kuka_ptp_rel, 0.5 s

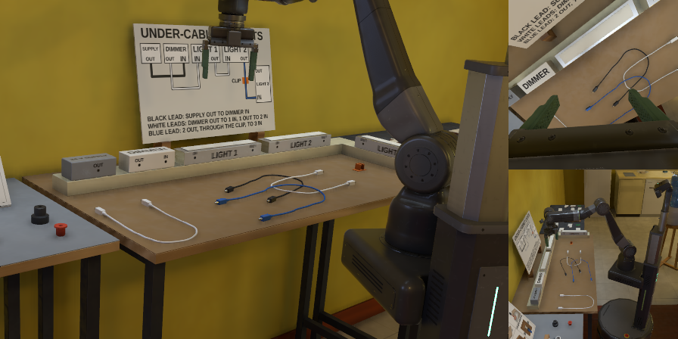R joints -40 38 51 0 90 40, 558 325 283, 0 0 -100, 0 -100 0, 110. Torso joints 460. Base. Camera -1110 699 487, 93 -26 -25, -25 -97 8

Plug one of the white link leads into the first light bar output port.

SET_base({forward 21.5, left -4.5, turn_left -0.09})
